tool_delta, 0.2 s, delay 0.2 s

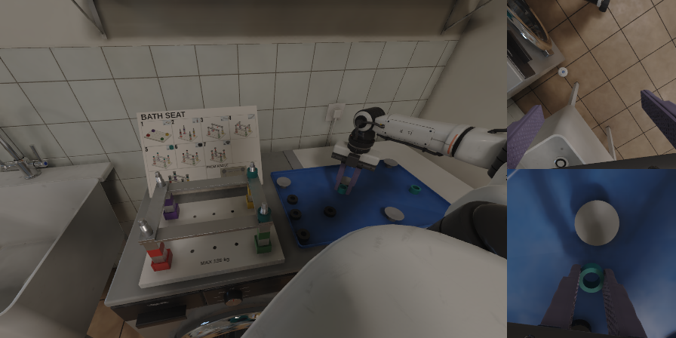R 319 479 520, -1 100 0, 81 1 -59, 29. L -404 235 -29, 0 100 0, -26 0 -96, 128. Base. Head -46 37. Camera 520, 0 60 80, 100 0 0

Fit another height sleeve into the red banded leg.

R442468443500500500471 L500500500 B500500500
